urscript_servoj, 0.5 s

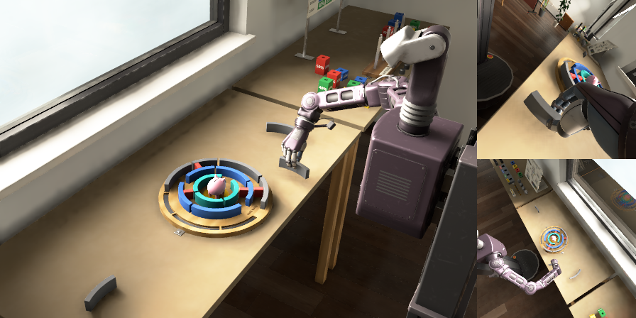R joints 60 65 -83 75 123 -62 -91, 445 -318 849, 0 0 -100, 11 99 0, 9, tips 13 27 104, 20 49 105, 6 49 105, -8 33 53, -16 29 50. Torso joints 696. Base. Camera -140 1015 1847, 42 -71 -56, -85 -53 3
servoj([1.0421, 1.1384, -1.4415, 1.3140, 2.1533, -1.0817, -1.5900])
rq_move(225)
set_thumb([0.013, 0.027, 0.104])
set_index([0.020, 0.049, 0.105])
set_middle([0.006, 0.049, 0.105])
set_ring([-0.008, 0.033, 0.053])
set_little([-0.016, 0.029, 0.050])
set_torso([0.696])
set_base([0.000, 0.000, 0.0000])

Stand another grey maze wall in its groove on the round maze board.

servoj([1.0704, 1.1657, -1.4284, 1.3572, 2.1398, -1.1073, -1.5484])
rq_move(255)
set_thumb([0.014, 0.039, 0.100])
set_index([0.019, 0.042, 0.103])
set_middle([0.005, 0.043, 0.102])
set_ring([-0.008, 0.033, 0.052])
set_little([-0.015, 0.029, 0.050])
